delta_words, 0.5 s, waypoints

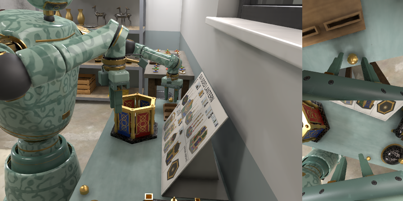R -99 294 661, 0 100 0, 46 0 -89, 32. L 127 499 1247, 0 100 1, -86 -1 50, 46. Base. Camera 516, 1 38 93, 100 -3 0

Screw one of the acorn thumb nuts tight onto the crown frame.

L down 4 near 1 close 25 B500500500
